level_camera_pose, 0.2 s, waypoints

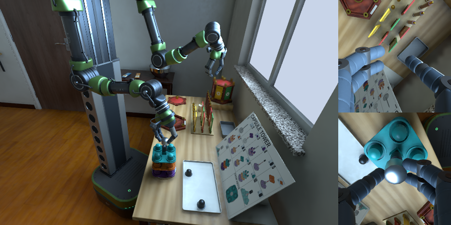R -5 514 603, 1 100 0, -83 0 55, 24, tips 0 -21 145, 12 19 147, -12 21 147. L 264 331 976, -5 99 9, 88 0 48, 28, tips 0 24 146, 12 -22 147, -12 -22 146. Base. Camera 722, 1 53 85, 100 -3 0
R499629401501600500417500555024t500500500i500500500m500500500 L566583494495599509588500548028t500500500i500500500m500500500 B500500500

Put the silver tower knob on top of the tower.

R498633401500600500417500555009t500509497i500493498m500493498 L566583494495599510588500547029m500500501
